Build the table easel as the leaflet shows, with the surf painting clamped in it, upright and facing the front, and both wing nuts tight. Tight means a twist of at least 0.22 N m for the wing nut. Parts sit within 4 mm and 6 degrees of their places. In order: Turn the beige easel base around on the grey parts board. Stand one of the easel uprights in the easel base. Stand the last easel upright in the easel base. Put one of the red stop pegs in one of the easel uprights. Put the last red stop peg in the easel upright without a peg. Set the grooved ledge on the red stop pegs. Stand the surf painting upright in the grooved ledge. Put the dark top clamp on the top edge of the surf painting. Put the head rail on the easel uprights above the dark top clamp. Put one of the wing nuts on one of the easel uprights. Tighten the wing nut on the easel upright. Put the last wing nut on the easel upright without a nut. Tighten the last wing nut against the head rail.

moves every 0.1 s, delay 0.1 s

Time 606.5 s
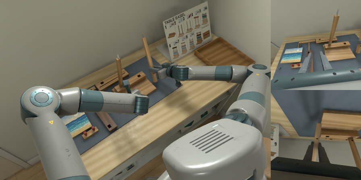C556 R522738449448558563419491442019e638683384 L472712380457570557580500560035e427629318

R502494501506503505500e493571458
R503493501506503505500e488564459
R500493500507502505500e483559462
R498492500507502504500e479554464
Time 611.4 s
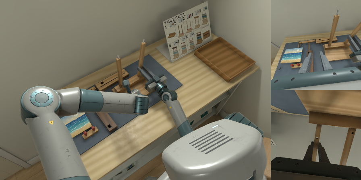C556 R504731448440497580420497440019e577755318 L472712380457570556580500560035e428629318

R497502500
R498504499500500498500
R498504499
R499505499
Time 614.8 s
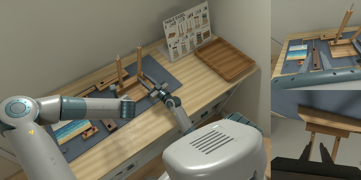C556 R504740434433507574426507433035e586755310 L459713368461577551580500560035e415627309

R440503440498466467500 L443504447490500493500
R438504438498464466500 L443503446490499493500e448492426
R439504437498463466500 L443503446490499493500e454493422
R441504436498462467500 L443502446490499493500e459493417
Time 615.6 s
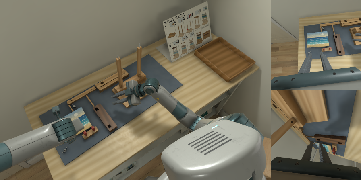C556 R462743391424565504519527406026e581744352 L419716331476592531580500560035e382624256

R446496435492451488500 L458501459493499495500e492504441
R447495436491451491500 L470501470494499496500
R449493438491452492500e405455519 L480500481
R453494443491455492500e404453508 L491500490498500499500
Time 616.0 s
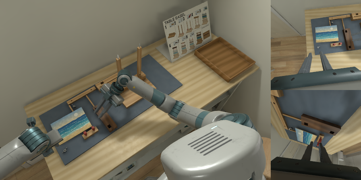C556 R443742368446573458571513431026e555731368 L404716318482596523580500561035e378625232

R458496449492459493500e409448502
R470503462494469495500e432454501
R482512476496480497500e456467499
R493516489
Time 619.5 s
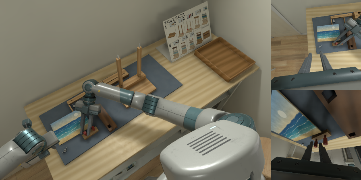C556 R428758350483571431597500476026e520713368 L402717316483596522580500561035e378625229

hold
hold
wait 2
R501496500
R501493500
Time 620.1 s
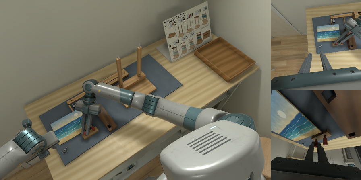C556 R428758350483571431597500476014e520713368 L402717316483596522580500561035e378625229

R501487500
R502481500
R503470501502499502500
R506460505505497504500e502491509
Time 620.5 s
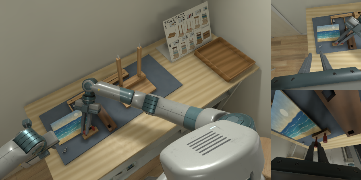C556 R428755350483571432597500476014e520713369 L402717316483596522580500561035e378625229

R514451516513491512500
R523446529521486520500e530482536
R530442537528481526500e542478546
R532440540530480528500
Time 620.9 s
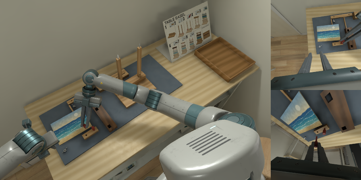C556 R431739355479578441598515485014e526709375 L402717316483596522580500561035e378625229

R530440539531479528500
R524439539532478527500
R512438537534478524500
R499438535535478520500e510463523
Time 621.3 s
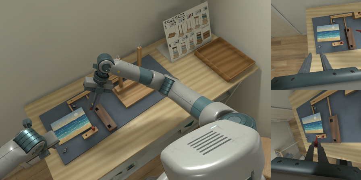C556 R441718369462586466586547521014e542701390 L402717316483596522580500561035e378625229

R482438532538478516500e490456517
R469438531540479512500e476451512
R460437528542479510500
R457437527542480510500 L501499499
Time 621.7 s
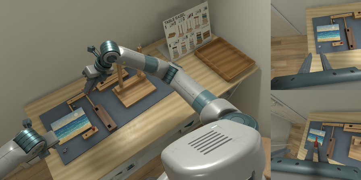C556 R437696381449585493564544564014e541686397 L402717316483596522580500561035e378625229

R459441524539482509500
R465448521533485508500
R475461516524489506500
R484474510516492505500e492486499
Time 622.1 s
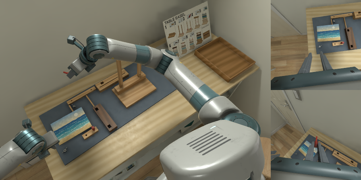C556 R422676390439577519543512590014e532668399 L402717316483596522580500561035e378625229

R492486505509496503500e497498499
hold
hold
hold
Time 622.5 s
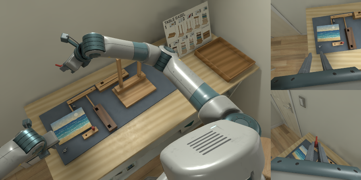C556 R417669393434571525536500593014e531665399 L402717316483596522580500561035e378625229

B500500499
B500500493
B500500481
B500500467
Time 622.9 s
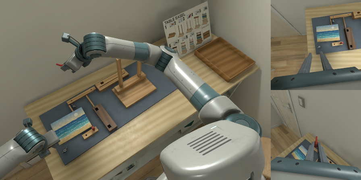C556 R419669394435571527537499593014e532665399 L403717318483596523580500559035e378625230

B499501454
B499501443
B499501434
B500500428
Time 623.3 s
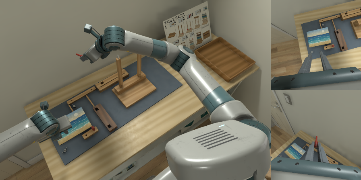C556 R441669411439571536550500586014e551665399 L414717337487596525588500547035e376625251

B499501425
B499501425
B499501428
B500500434
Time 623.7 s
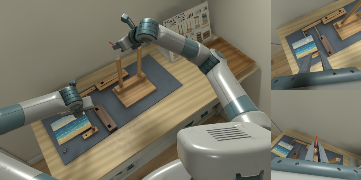C556 R478669428448571548568500573014e582665393 L436717362492596527596500527035e380625286

R501499499 B499500442
B499501452
B500501464
B500500478
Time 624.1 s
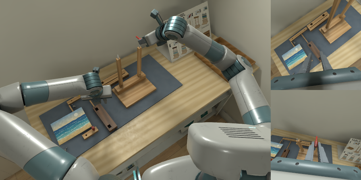C556 R508669435457571556579500561014e606665383 L455717377496596528599501511035e388625313

hold
hold
hold
hold
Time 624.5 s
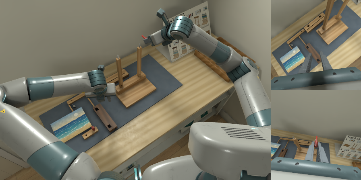C556 R512669436458571557581500559014e611665380 L458717379497596528600500508035e391625319

hold
R505499494
R508502489
R509515485
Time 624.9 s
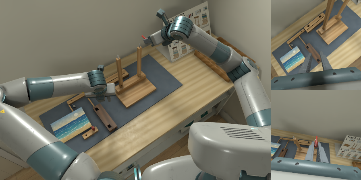C556 R513669435458571557581500559014e611665380 L458717379497596528600500508035e390625319

R509533486
R506553490e514539489
R504566494e512546486
R502574496e510548484
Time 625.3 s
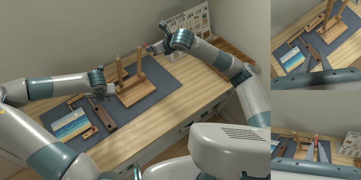C556 R515682431458571557581500559014e616672378 L458716379497596528600500508035e390625319

R502576497e510548482
R502576497e510546480
R503575497e507544479
R502575497e506542478
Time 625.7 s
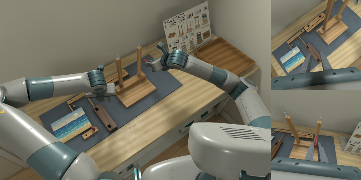C556 R515709431459571557581500559014e620689372 L458717379497596528600500508035e390625319

R502575497e505541477
R501572498e502537478
R501567499e500532480
R498553503e495524485
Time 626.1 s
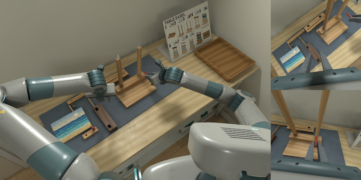C556 R515736430458571557581500559014e622703364 L458717379497596528600500508035e390625319

R495538507
R492520510
R491509512500500500500
R493501510
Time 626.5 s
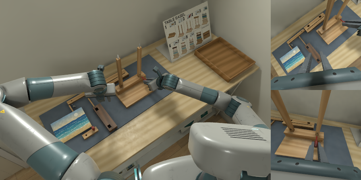C556 R513749433458571557580500559014e619710360 L458717379497596528600500508035e390625319

R496498507
R498498503
hold
hold
